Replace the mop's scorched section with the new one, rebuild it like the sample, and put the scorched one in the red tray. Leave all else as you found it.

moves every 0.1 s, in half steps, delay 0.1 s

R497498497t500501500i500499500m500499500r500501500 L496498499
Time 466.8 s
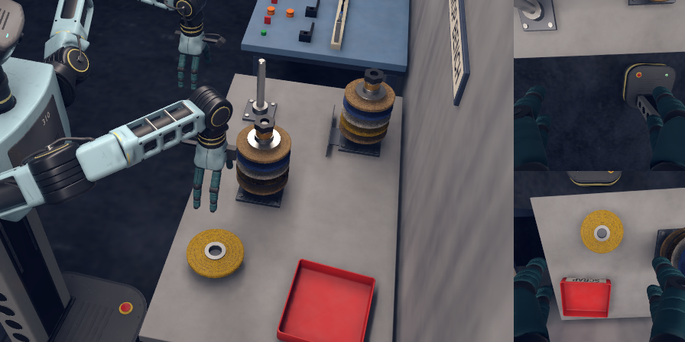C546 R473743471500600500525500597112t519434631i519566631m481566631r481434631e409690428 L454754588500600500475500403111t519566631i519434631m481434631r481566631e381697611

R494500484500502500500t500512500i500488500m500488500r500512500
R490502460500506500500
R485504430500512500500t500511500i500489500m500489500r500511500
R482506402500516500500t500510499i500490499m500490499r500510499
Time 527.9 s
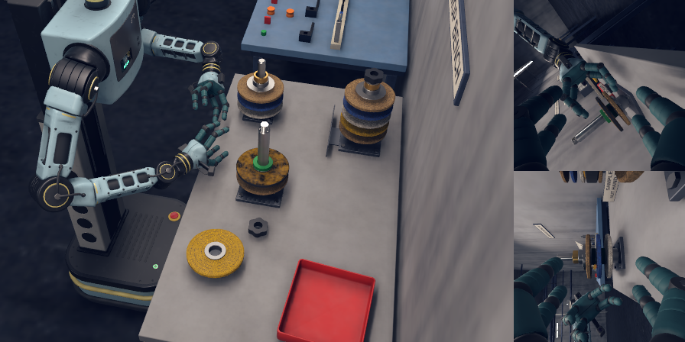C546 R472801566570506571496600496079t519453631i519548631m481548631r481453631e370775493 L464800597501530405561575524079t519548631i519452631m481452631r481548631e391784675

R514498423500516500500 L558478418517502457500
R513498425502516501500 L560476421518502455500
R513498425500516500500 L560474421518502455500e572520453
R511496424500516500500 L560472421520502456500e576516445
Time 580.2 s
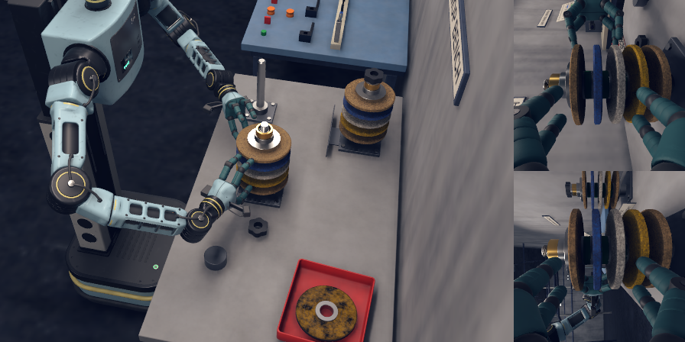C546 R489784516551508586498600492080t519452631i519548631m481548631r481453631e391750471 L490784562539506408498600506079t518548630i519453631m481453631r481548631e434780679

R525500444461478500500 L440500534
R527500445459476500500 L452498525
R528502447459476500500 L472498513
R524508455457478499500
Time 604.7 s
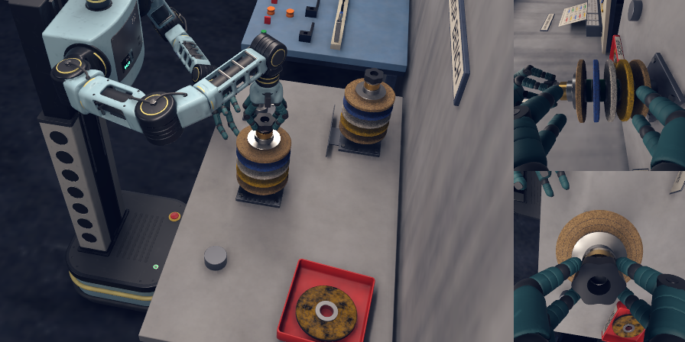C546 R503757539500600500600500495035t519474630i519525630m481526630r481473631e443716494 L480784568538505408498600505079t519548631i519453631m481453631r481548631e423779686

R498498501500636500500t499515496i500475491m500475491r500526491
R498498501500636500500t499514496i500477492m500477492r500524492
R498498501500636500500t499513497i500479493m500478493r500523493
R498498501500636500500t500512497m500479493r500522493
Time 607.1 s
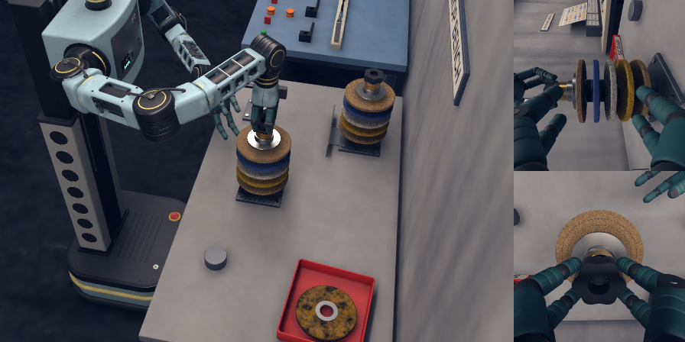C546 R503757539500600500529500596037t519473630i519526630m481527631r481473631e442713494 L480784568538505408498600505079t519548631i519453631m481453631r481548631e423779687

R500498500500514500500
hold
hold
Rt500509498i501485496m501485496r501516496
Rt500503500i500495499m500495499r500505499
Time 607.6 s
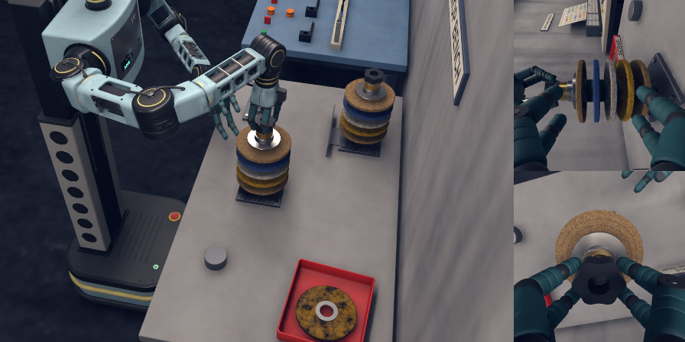C546 R503757539500600500541500591037t519473630i519526631m481527631r481472631e442711494 L480784568538505408498600505079t519548631i519453631m481453631r481548631e423779686

Rt500499500i500501500m500501500r500499500
R498498499500490500500t500497500i500503500m500503500r500497500
R498498499500452500500t500495500i500505500m500505500r500495500
R498498499500408500500t500494500i500507500m500506500r500495500
R498498501500378500500t499495500
R498498501500368500500t499498500i500503500r500498500
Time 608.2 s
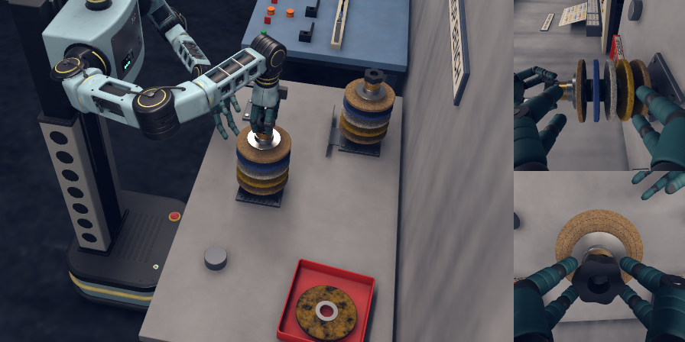C546 R503757539500600500517500599047t519468631i519531631m481531631r481468631e442712494 L480784568538505408498600505079t519548631i519453631m481453631r481548631e423779686

R498500501500366500500
R498500499500364500500
R498500499500364500500
R498498499499364498500
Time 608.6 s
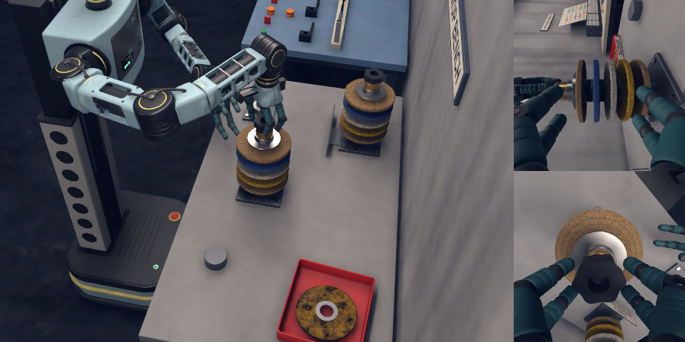C546 R503757539500600500440499580052t518466631i519534631m481534631r481466631e442713494 L480784568538505408498600505079t519548631i519453631m481453631r481548631e423779686

R498498501499364498500
R496498501500364500500
R496500501500364500500
R498500499500364500500
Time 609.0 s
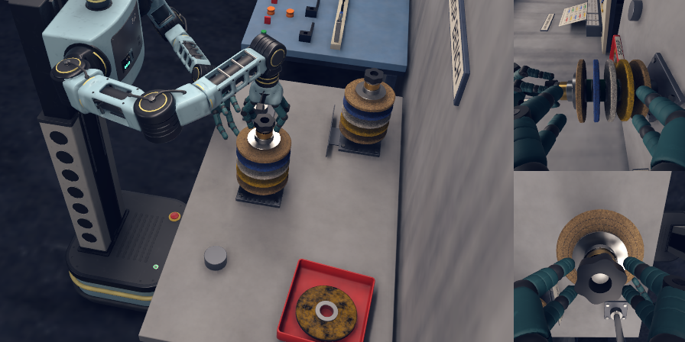C546 R503757539500600500400500509052t518466631i519534631m481534631r481466631e442714494 L480784568538505408498600505079t519548631i519453631m481453631r481548631e423779686

R498500499500364500500
R498498499500366500500
R498498499500366500500
R498498499501364498500
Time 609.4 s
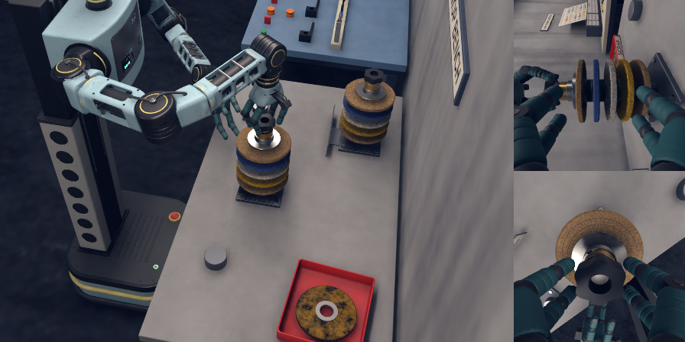C546 R503757539500600500426500432052t518466631i519534631m481534631r481466631e442715494 L480784568538505408498600505079t519548631i519453631m481453631r481548631e423779686

R498500499500364500500
R498500501500364500500
R498500501500364500500
R498498501500364500500
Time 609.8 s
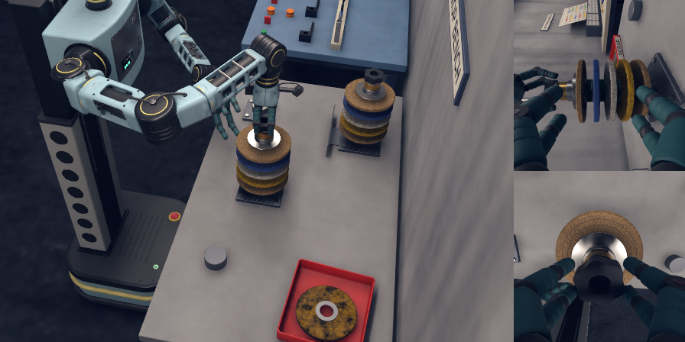C546 R503757539500600500500500400052t518466631i519534631m481534631r481466631e442716494 L480784568538505408498600505079t519548631i519453631m481453631r481548631e423779686

R496498499500364500500e500496500
R496498499500366500500
R498498499500366500500
R498500499500364500500
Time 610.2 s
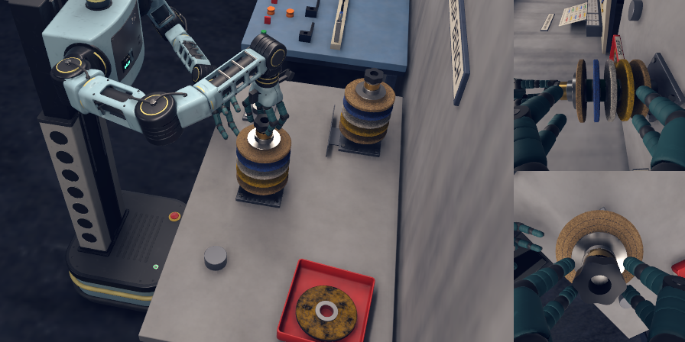C546 R503757539500600500574500433052t518466631i519534631m481534631r481466631e442716494 L480784568538505408498600505079t519548631i519453631m481453631r481548631e423779687

R498500499500364500500
R498498499500372500500
R498498501500410500500
hold
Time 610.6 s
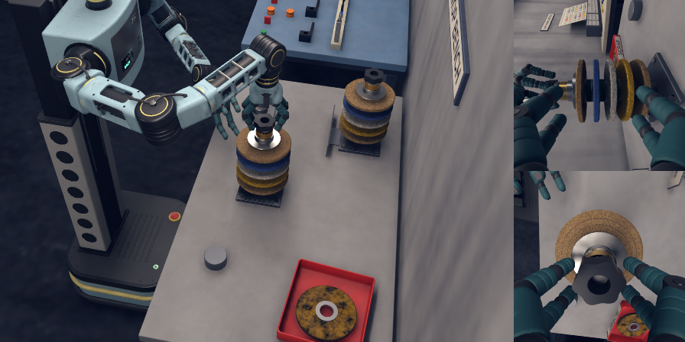C546 R503757539500600500600500509052t518466631i519534631m481534631r481466631e442716494 L480784568538505408498600505079t519548631i519453631m481453631r481548631e423779687

hold
hold
hold
Rt500505500i500495500m500495500r500505500
hold
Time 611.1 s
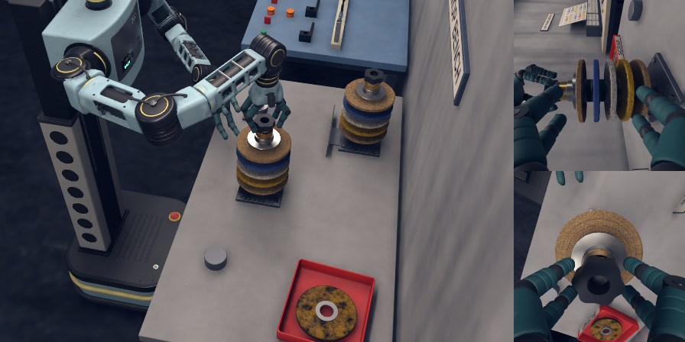C546 R503757539500600500596500528052t518466631i519534631m481534631r481466631e442716494 L480784568538505408498600505079t519548631i519453631m481453631r481548631e423779687

hold
R498498499500506500500t500504500i500496500m500496500r500505500
R498498499500546500500t500505500i500492499m500492499r500508499
R498500499500590500500t500516496i500475492m500475492r500526492
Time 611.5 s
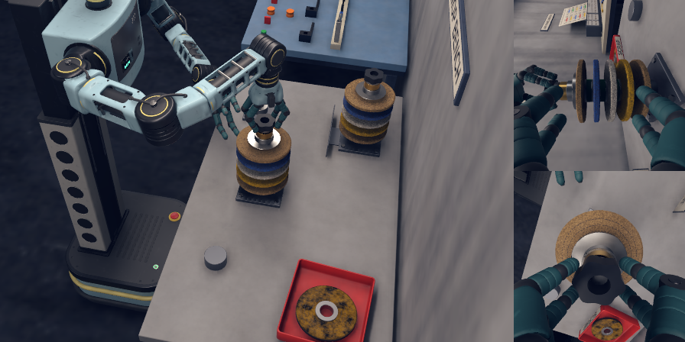C546 R503757539500600500597500525042t518471631i519529631m481529631r481471631e442716494 L480784568538505408498600505079t519548631i519453631m481453631r481548631e423779687

R498500499500622500500t500526490i500461482m500461482r500540482
R498500499500634500500t500526490m500461482r500539481
R498498501500636500500t500521492i500467486m500467486r500534485
R498498501500636500500t500518494i500471489m500471489r500530488
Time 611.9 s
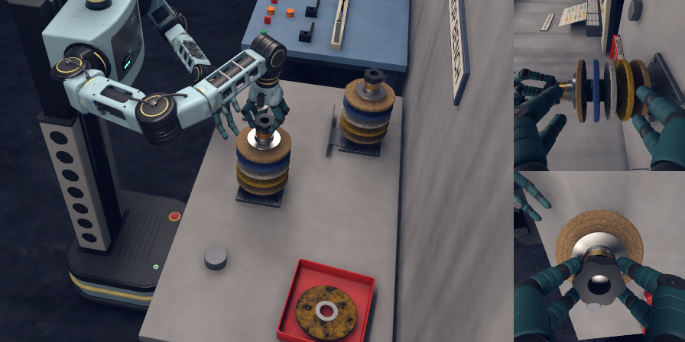C546 R503757539500600500590500455036t519474630i519526630m481526630r481473631e442716494 L480784568538505408498600505079t519548631i519453631m481453631r481548631e423779687

R498498501501636498500t500516495i500474490m500474490r500527490
R498498501501636498500t500514496i500476492m500476492r500525491e500494500
R498498501501636498500i500477493m500477493r500523492
R498498501500636500500t499513497i500478493m500478493
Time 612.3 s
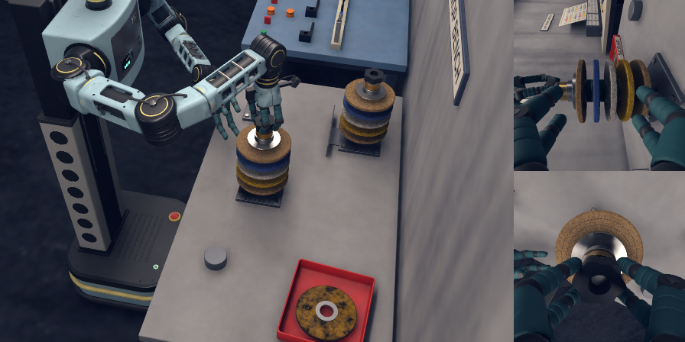C546 R503757539500600500527500404036t519474630i519526630m481527630r481473631e442716494 L480784568538505408498600505079t519548631i519453631m481453631r481548631e423779687

R498498501500636500500t499512497i500479493m500479493r500522493
R498498501500636500500r500521493
R498498501500636500500t500512497m500479494
R498498501500636500500i500480494r500520494
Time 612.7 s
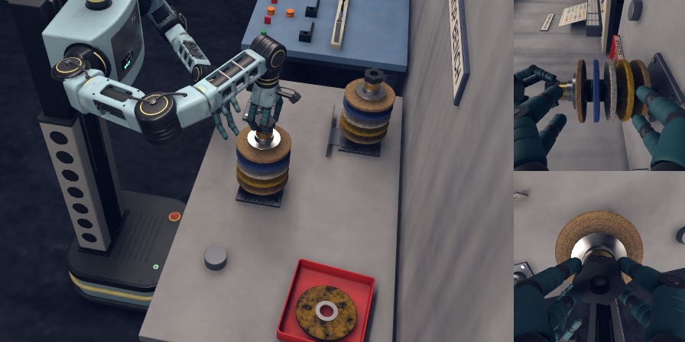C546 R503758539500600500447500415037t519474630i519527631m481527630r481473631e442715494 L480784568538505408498600505079t519548631i519453631m481453631r481548631e423779687

R498498501501634498500e498492499
R498500501501634498500
R498498501500636500500
R498498501500636500500
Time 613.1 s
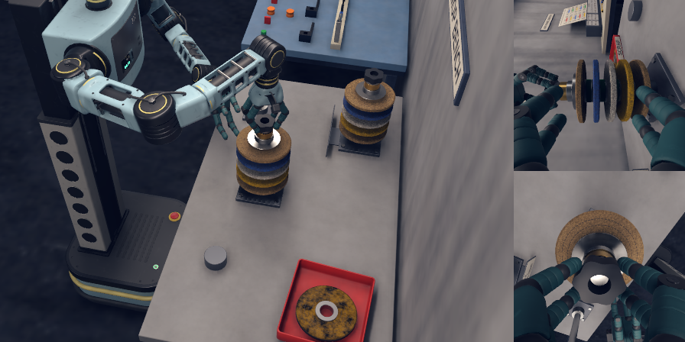C546 R503758539500600500402500481037t519474630i519527631m481527630r481473631e442715494 L480784568538506408498600505079t519548631i519453631m481453631r481548631e423779687

R499500502500636500500
R498500501500636500500
R499498502500636500500
R499498502500636500500t499511497m501480494
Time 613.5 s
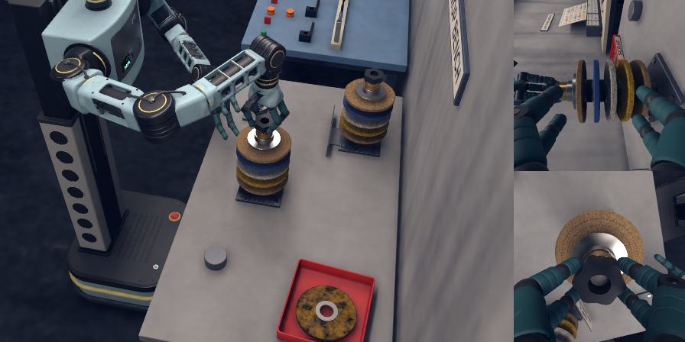C546 R503758539500600500420500561037t519474630i519527631m481527631r481473631e442714494 L480784568538505408498600505079t519548631i519453631m481453631r481548631e423779686

R499498502500636500500
R499500502500636500500m501480494r501520494e499490502
R499500502500636500500i501480494m501480494r501520494
R499498502500628500500t500512497i501480494m501480494
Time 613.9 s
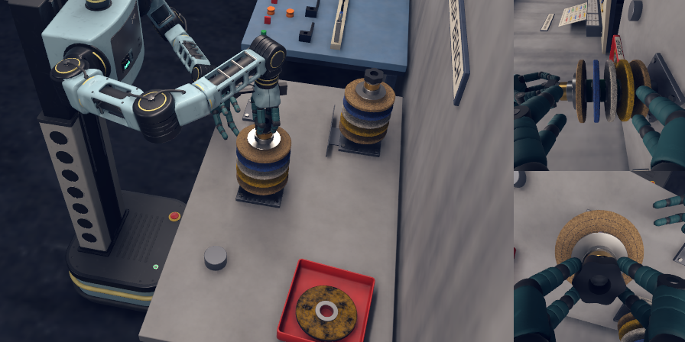C546 R503758539500600500491500600037t518473630i519527631m481527630r481473631e442713494 L480784568538505408498600505079t519548631i519453631m481453631r481548631e423779686

R499498502500590500500i501479493m501479493r501521493
hold
hold
hold
